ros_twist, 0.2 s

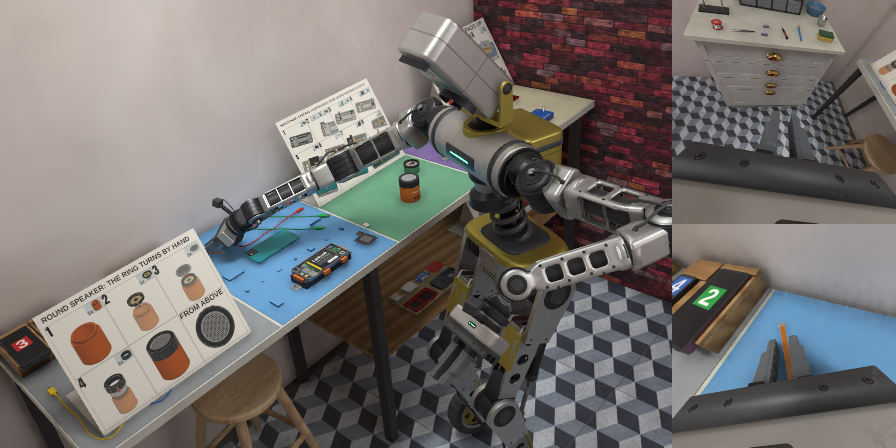R 661 -544 22, 67 -44 -59, -55 -84 0, 16. L 450 453 227, 80 7 -59, 9 -100 0, 14. Base. Camera 877 1229 1125, -28 -80 -53, -90 41 -13

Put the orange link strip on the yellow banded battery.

right_twist: {linear: {x: 0.001, y: -0.001, z: -0.029}, angular: {x: 0.00, y: 0.00, z: 0.00}}
right_gripper: {position: 0.016}
left_twist: {linear: {x: 0.000, y: 0.000, z: 0.000}, angular: {x: 0.00, y: 0.00, z: 0.00}}
left_gripper: {position: 0.014}
cmd_vel: {linear: {x: 0.000, y: 0.000}, angular: {z: 0.00}}
